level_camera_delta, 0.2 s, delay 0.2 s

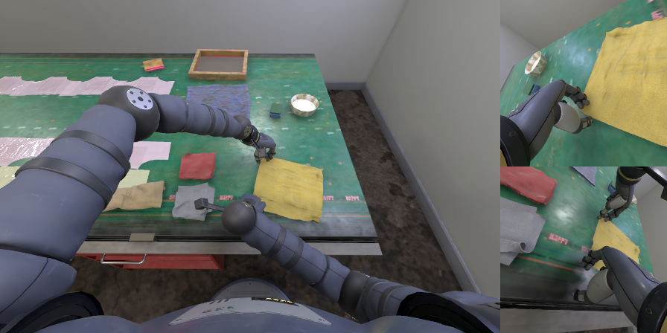R -16 627 239, -4 99 -13, 30 13 94, 49, tips 15 15 124, 24 79 125, 7 79 125, -10 40 66, -22 39 59. L 51 633 478, -7 100 -4, -85 -8 -52, 22, tips 15 -29 125, 24 -65 125, 6 -65 125, -10 -40 66, -21 -39 59. Base. Head 0 55. Camera 1500, 0 82 57, 100 0 0

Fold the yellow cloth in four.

R514466501503501499484t500513499i500492500m500492499r500500498l501500499 L500471500499499500518t500509499i500491500m500491500r500500500l501500499 B500500500
